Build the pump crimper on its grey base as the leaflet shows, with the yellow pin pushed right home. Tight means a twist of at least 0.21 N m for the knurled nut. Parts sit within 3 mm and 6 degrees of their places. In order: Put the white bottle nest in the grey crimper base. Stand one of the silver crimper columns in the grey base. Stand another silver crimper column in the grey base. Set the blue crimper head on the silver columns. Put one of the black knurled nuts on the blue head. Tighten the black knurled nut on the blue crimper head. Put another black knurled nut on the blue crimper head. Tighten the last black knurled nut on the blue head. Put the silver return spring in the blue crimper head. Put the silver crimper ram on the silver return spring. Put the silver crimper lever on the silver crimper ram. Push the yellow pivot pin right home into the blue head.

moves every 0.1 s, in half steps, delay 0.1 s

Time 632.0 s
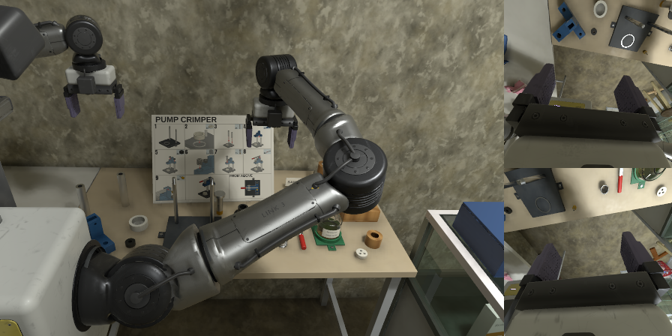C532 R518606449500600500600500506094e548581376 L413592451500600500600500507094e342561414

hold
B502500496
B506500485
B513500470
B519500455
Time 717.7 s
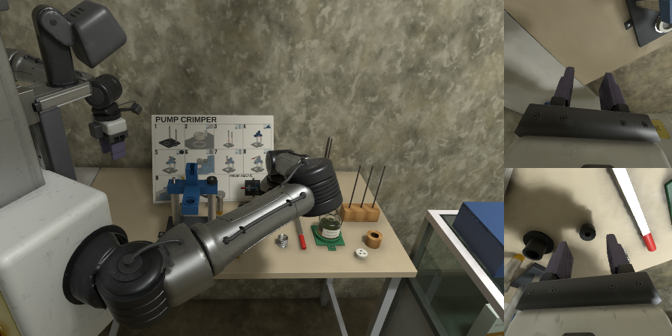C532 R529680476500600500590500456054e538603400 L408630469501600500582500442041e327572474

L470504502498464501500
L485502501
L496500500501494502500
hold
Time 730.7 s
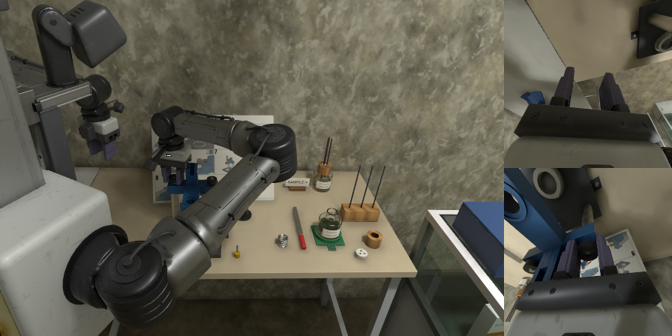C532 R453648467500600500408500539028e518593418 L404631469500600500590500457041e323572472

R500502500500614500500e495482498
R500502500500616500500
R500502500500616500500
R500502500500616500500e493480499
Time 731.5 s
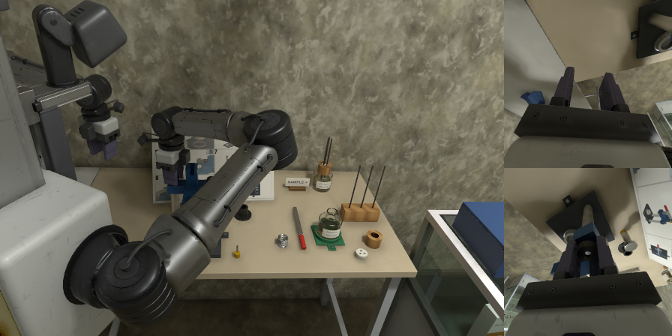C532 R453648467500600500546500589028e515585417 L404631469500600500590500457041e323572472

R498502501500614500500e489474496
R499502503500614500500
R499502503500616500500
R499502503500616500500e485472496
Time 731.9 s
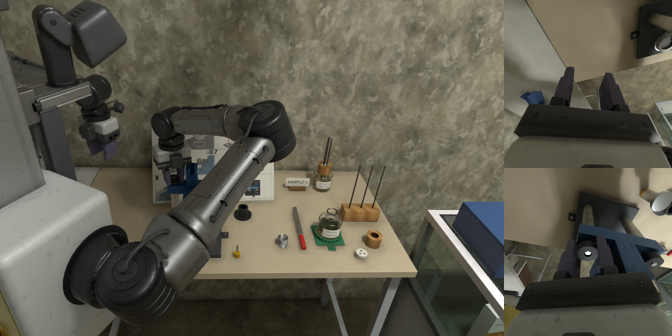C532 R452648467500600500596500528028e513580417 L404631469500600500590500457041e323572472

R501502502500616500500
R501502502500616500500e482468495
R501502502500616500500
R501502502500616500500e476466496
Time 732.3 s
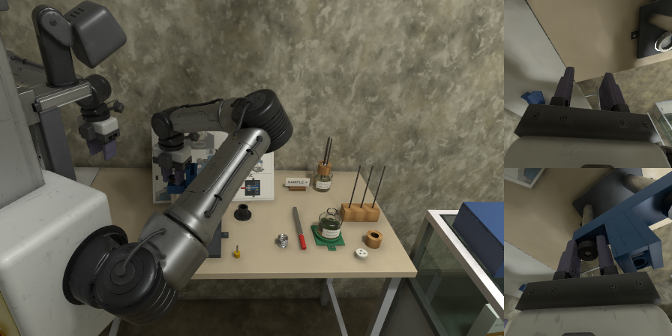C532 R452648467500600500586500448028e510574416 L404631469500600500590500457041e323572472

R501502502500616500500
R501502502499616498500
R501502502499614498500e469466495
R501502502500614500500
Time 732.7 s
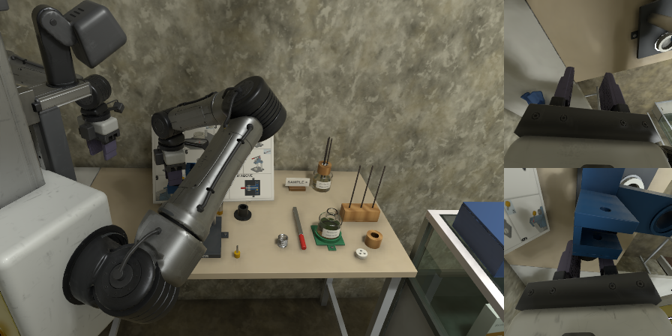C532 R452648467500600500520500402028e504567414 L404631469500600500590500457041e323572472

R501502502502608499510
R501502502502570499506
R501500502500528500500
R500500500
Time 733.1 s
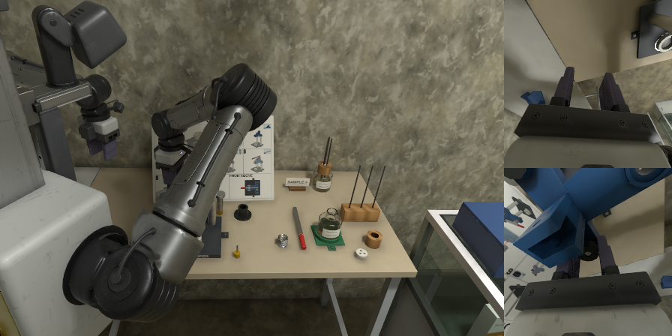C532 R453649467500600500469500405038e500563414 L404631469500600500590500457041e323572472

R500500500499492498500
R499500498500454500500e508508503
R498500501500412500500
R500500500500390500500
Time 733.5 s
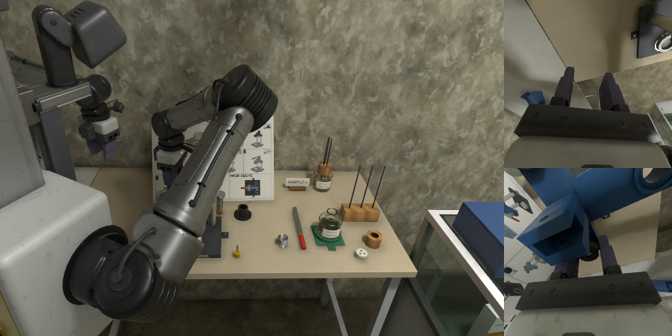C532 R452648467500600500500500400034e502565414 L404631469500600500590500457041e323572472

R502500499500386500500e530536507
R500500500500384500500
R500500500500384500500e522532505
R500502500500384500500
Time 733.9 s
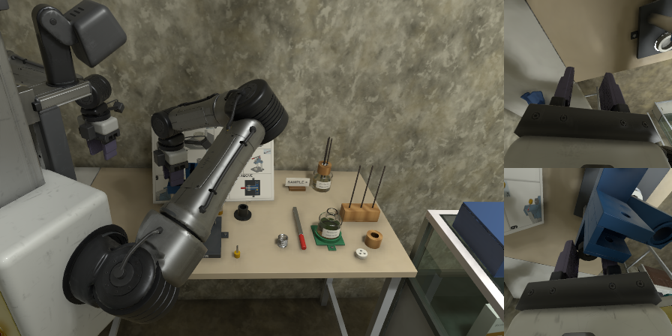C532 R452649467500600500573500432034e508572415 L404631469500600500590500457041e323572472

R500500500500386500500e520530504
R500500500500386500500
R500500500500384500500e515528504
R500502500500384500500
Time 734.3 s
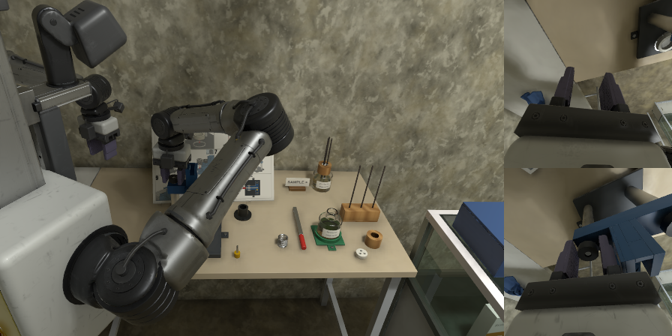C532 R452649467500600500600500507034e512579416 L404631469500600500590500457041e323572472

R500500500500386500500e512528505
R500500500500386500500
R500500500500384500500e509524505
R500502500500384500500
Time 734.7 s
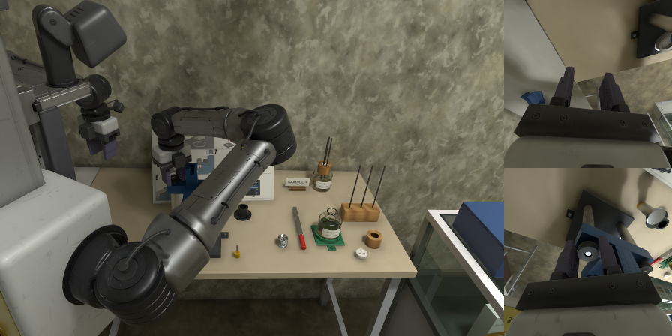C532 R452649467500600500563500578034e515585417 L404631469500600500590500457041e323572472

R500500500500386500500e506520504
R500500500500384500500
R501500502500384500500e505518502
R500500500500384500500
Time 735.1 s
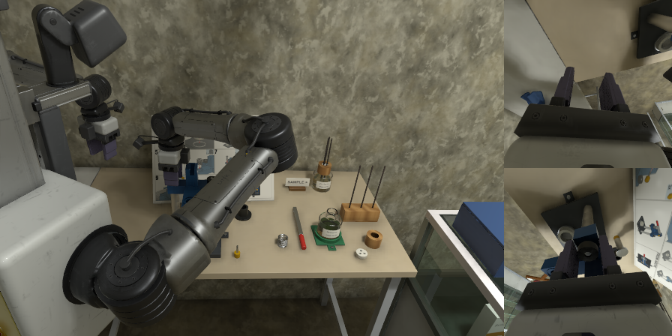C532 R453649467500600500486500599034e516589418 L404631469500600500590500457041e323572472

R500500500500384500500
R500500500500386500500e505518502
R500500500500386500500
R500500500500386500500e502516504
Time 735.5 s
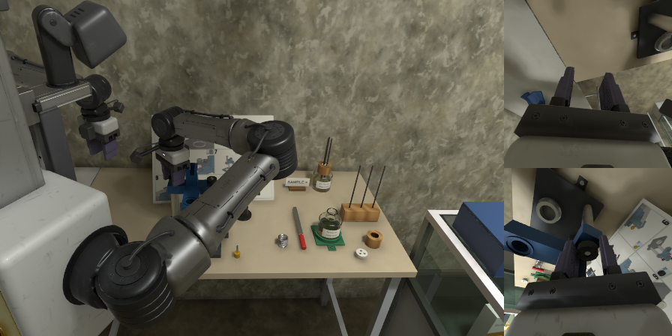C532 R452648467500600500418500557034e517593418 L404631469500600500590500457041e323572472

R500502500500384500500
R501500502500384500500e504512500
R500500500500384500500
R500498500500384500500
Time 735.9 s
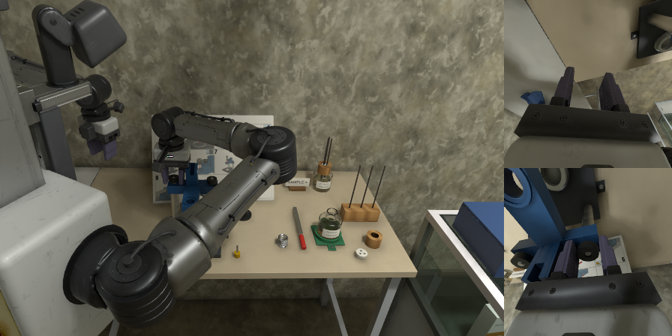C532 R453648467500600500402500479034e518597419 L404631469500600500590500457041e323572472

R500500500500392500500e503514501
R500502500500430500500
hold
R500500500
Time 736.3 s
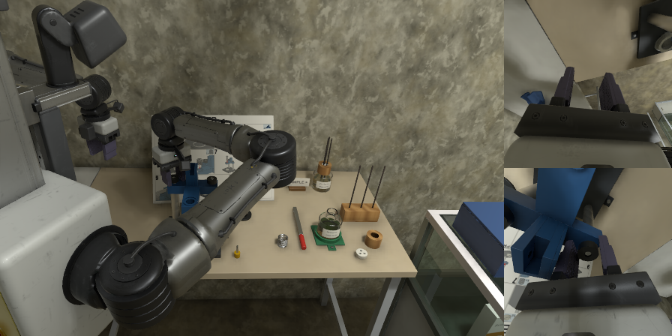C532 R452649467500600500426500433033e518599419 L404631469500600500590500457041e323572472

R500500500500500500466
hold
hold
hold
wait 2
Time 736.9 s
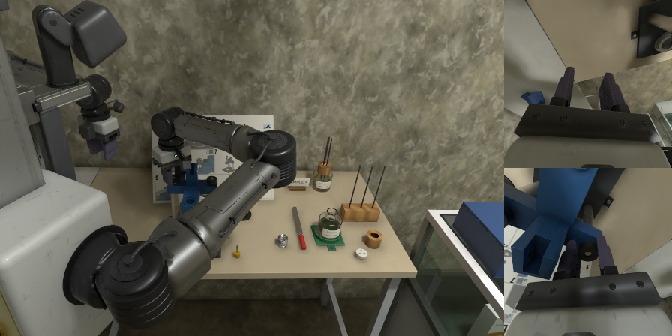C532 R452649467500600500426500433027e518599419 L404631469500600500590500457041e323572472

hold
hold
R500500500500546500500
R500500500500592500500e499488498
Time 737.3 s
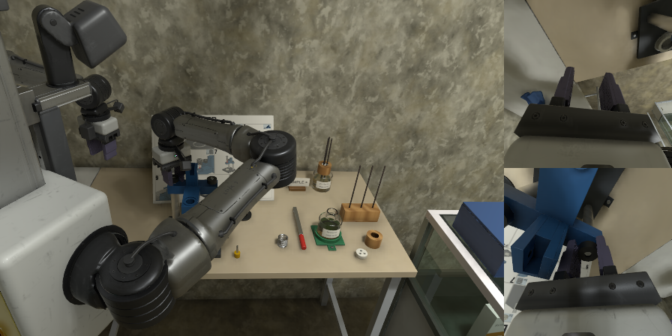C532 R452649467500600500419500441027e518599419 L404631469500600500590500457041e323572472

R500500500500614500500
R500500500500614500500e496478497
R500500500500616500500
R500500500500616500500
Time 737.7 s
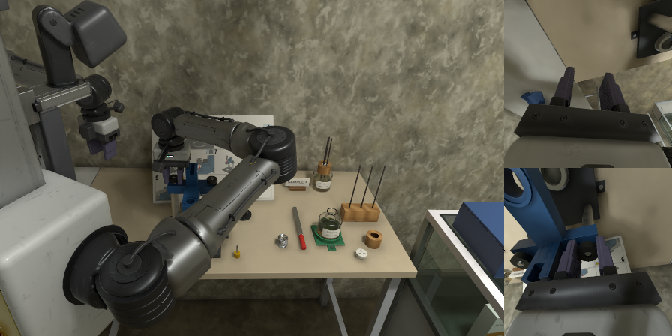C532 R452649467500600500402500519027e518595418 L404631469500600500590500457041e323572472

R500500500500616500500e498482496
R500500500500616500500
R500500500500616500500
R500500500500614500500e495480498
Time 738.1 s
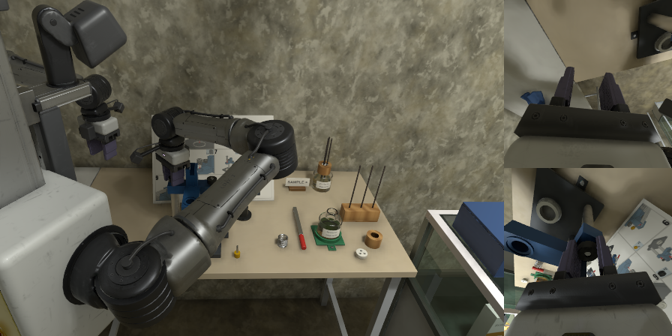C532 R453649467500600500447500585027e517592418 L404631469500600500590500457041e323572472

R498500501500616500500
R498500501500616500500
R498500501500616500500e492478497
R498500501500614500500
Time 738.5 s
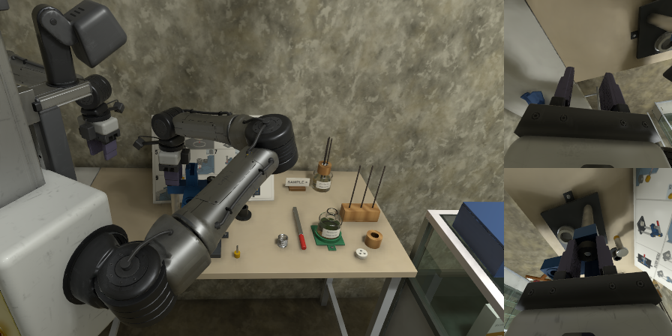C532 R453649467500600500526500597027e516587418 L404631469500600500590500457041e323572472

R498500501500616500500e489472496
R498500501500616500500
R499500503500616500500
R499500503500614500500e487472497
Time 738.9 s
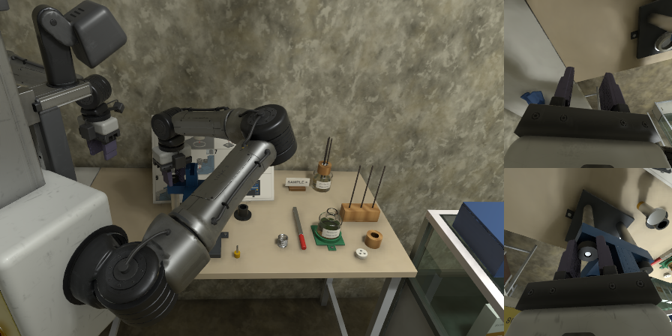C532 R453649467500600500589500546027e514583417 L404631469500600500590500457041e323572472

R499500503500614500500
R499500503500616500500e485470496
R499500503500616500500
R501500502500616500500e481468494
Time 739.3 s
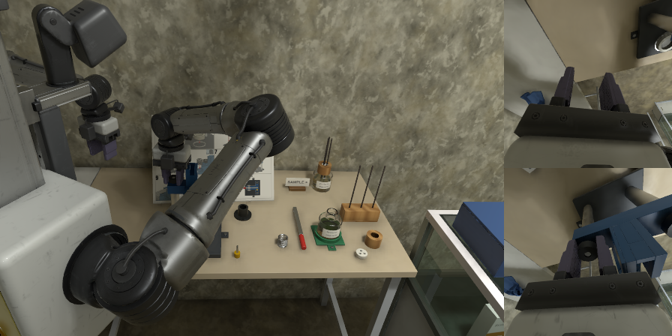C532 R452649467500600500594500467027e511577416 L404631469500600500590500457041e323572472

R501500502500616500500
R501500502500616500500e477466494
R501500502500616500500
R501500502500616500500e473464495
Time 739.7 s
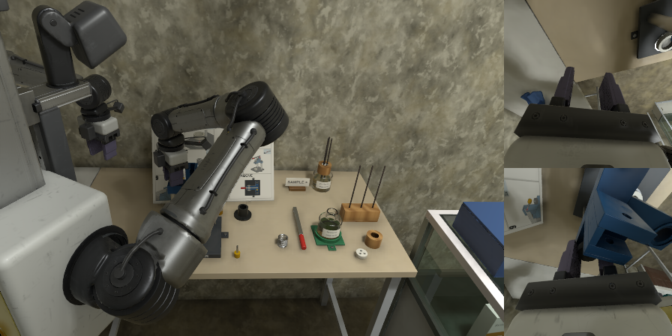C532 R452649467500600500540500408027e506570415 L404631469500600500590500457041e323572472

R501500502500616500500
R501500502502608499510
R501500502502570499507
hold
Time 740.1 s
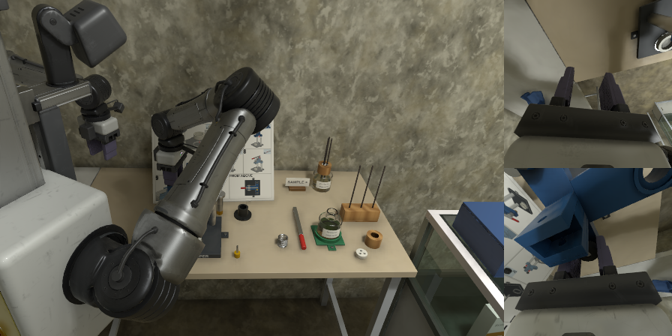C532 R452649467500600500471500404028e501564414 L404631469500600500590500457041e323572472

R500500500500504500500
R500500500500492500500e497496499
R499500498500454500500e509510500
R500500500500412500500
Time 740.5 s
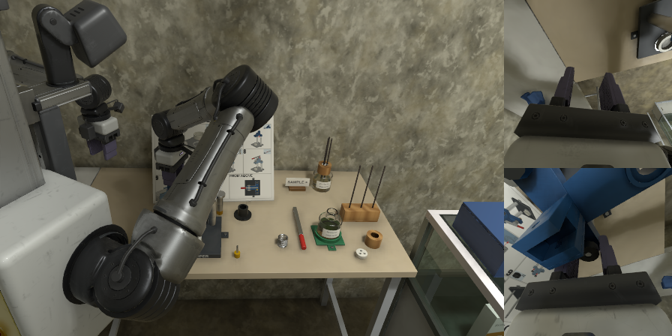C532 R452649467500600500481500402034e502564414 L404631469500600500590500457041e323572472

R500500500500390500500e531534505
R501498502500384500500
R500500500500384500500
R500502500500386500500e524532504
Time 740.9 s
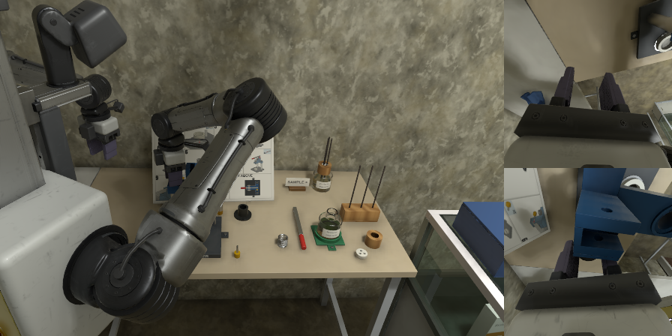C532 R452649467500600500558500418034e508572415 L404631469500600500590500457041e323572472

R500500500500386500500
R500500500500384500500
R500500500500384500500e518530505
R500500500500384500500
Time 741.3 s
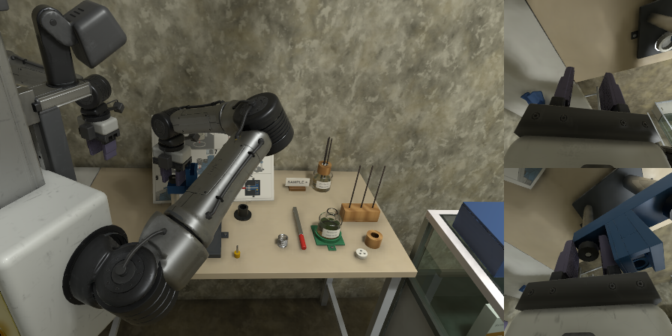C532 R452649467500600500599500487034e512579416 L404631469500600500590500457041e323572472

R500500500500386500500e511524504
R500502500500386500500
R500500500500386500500e509526505
R500500500500386500500
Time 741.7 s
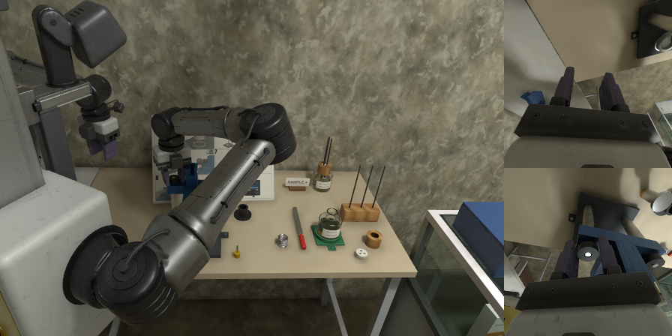C532 R452649467500600500578500563033e515584417 L404631469500600500590500457041e323572472

R500500500500384500500e508520503
R500500500500384500500
R500500500500384500500
R500502500500384500500e505520502
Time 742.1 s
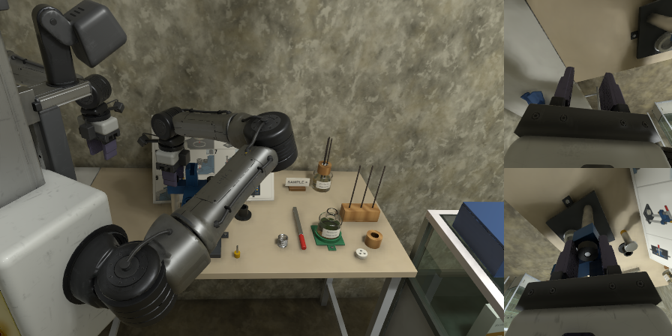C532 R452649467500600500506500600034e516589418 L404631469500600500590500457041e323572472

R500500500500384500500
R500500500500384500500
R500500500500386500500e505516502
R500500500500386500500
